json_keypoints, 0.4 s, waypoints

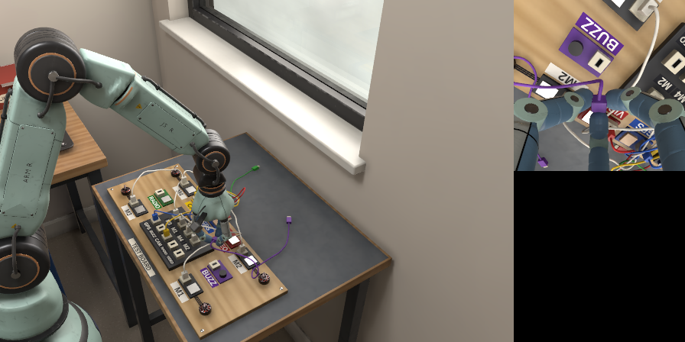R 325 -189 105, 0 0 -100, 24 97 0, 13, tips 0 -14 147, 12 7 146, -14 7 147. Base. Camera -279 -744 934, 64 46 -61, 58 -81 0
{"arm": {"points": [325.2, -189.1, 225.4, 321.4, -205.3, 105.4, 329.2, -172.9, 105.4], "thumb": [0.0, -14.3, 146.8], "index": [11.6, 7.4, 146.1], "middle": [-14.1, 7.5, 147.1]}, "base": [0.0, 0.0, 0.000]}

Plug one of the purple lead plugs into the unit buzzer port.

{"arm": {"points": [334.5, -175.9, 218.2, 328.2, -194.4, 99.4, 323.6, -175.0, 98.3], "thumb": [0.0, -3.2, 141.7], "index": [-1.3, -1.8, 138.2], "middle": [0.8, -2.0, 138.2]}, "base": [-0.1, 0.0, 0.000]}
